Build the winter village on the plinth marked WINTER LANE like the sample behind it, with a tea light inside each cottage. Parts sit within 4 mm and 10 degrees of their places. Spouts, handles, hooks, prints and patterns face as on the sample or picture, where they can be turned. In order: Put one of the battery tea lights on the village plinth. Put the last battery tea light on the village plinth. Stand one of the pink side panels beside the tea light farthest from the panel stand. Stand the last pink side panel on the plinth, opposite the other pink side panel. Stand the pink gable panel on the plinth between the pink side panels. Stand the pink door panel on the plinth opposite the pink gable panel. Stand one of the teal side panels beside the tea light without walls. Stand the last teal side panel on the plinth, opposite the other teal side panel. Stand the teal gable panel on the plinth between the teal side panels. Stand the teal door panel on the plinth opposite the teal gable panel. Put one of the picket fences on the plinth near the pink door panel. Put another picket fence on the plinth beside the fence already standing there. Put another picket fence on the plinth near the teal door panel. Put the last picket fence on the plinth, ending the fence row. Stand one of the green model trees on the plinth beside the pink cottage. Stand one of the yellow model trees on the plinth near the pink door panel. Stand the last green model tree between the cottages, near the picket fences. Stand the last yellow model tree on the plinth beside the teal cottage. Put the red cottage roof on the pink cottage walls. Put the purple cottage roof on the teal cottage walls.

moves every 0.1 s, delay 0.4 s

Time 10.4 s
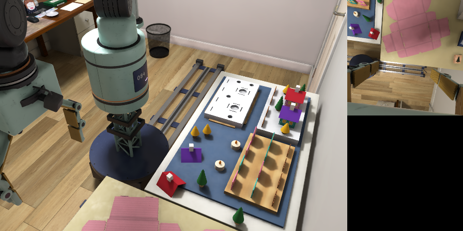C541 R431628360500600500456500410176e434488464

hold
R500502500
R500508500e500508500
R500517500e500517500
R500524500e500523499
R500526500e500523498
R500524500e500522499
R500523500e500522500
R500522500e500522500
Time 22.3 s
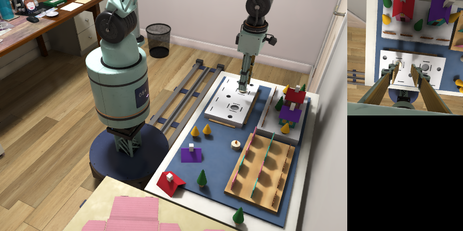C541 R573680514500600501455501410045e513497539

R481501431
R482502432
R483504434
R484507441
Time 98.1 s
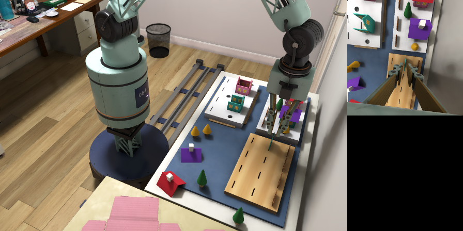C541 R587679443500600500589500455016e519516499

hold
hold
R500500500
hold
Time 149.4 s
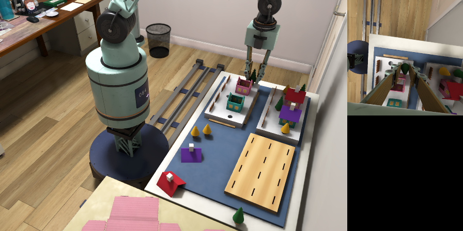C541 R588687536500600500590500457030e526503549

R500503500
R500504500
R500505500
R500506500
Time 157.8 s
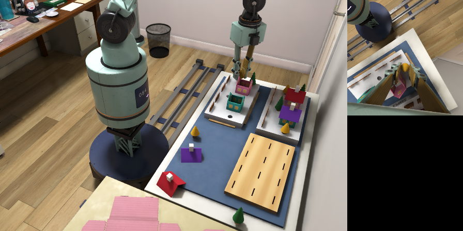C541 R575686542499600500591501542030e519498553

R500503501
R500503500
R500504500
R500505500
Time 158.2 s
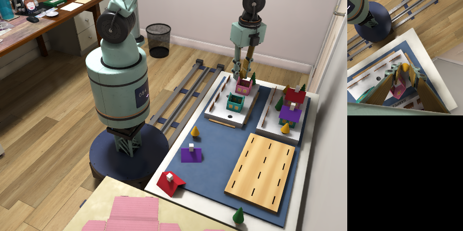C541 R575688542500600500591500541030e520499553

R500507500
R500506500
R501504500
R501502500
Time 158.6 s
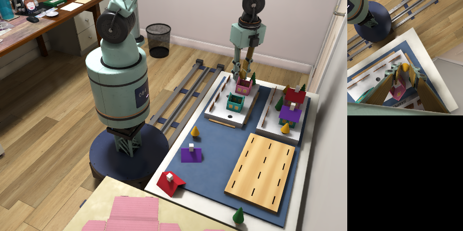C541 R575689542500600500591500541030e521500553

hold
hold
R500501500500500499511
hold
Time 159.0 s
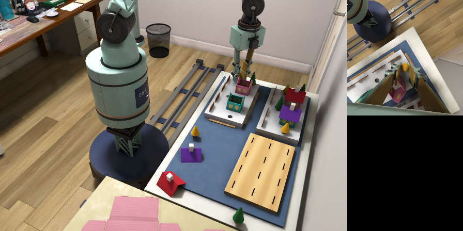C541 R575691542500600500591500541030e523501552

R500500500
hold
hold
hold
hold
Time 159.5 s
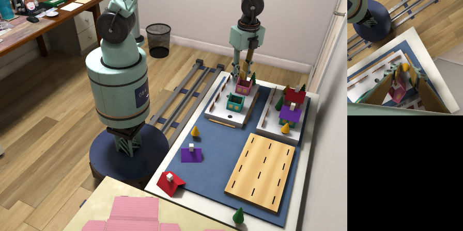C541 R575691542500600500591500541041e523501552

R500494500
R501486500
R500476500
R500470500500500501504
R499465496
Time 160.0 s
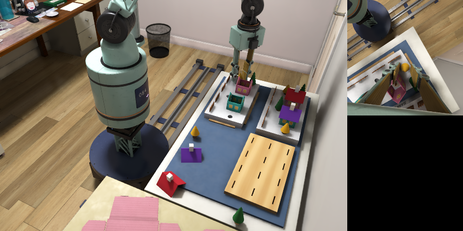C541 R575691542500600500591500541041e523501552

R498465490500501500500
R496470478500502500500
R494477467
R493487453500503501500
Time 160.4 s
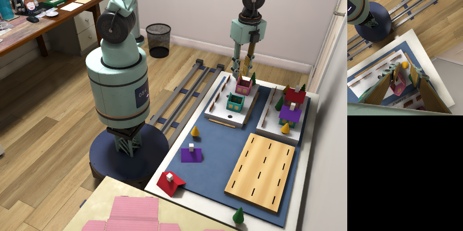C541 R575682542500600500591500541041e515496554

R490495442500504501500
R488500434499504501500
R487501430499504501500
R487500427498504500500
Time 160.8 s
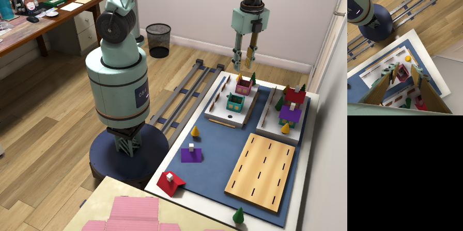C541 R573669532501600500592499540045e503490549

R486501426498504500500
R486501427497504501500
R487501427497505501500
R487502427497505501500
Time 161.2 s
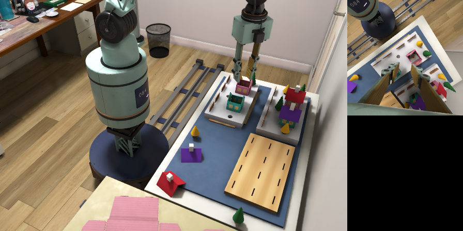C541 R569668509500600502594499535045e502492539

R486501427497504501500
R487501427497504501500
R487501426497504501500
R487502426497504501500
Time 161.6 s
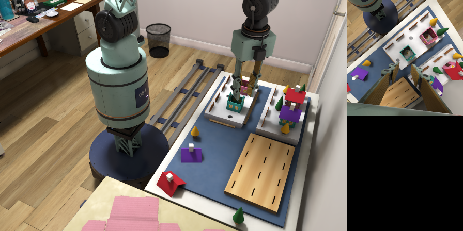C541 R564668479501600503596499529045e500495523

R486502426497505501500
R486501426497505500500
R487501427497504500500
R487501427497504500500
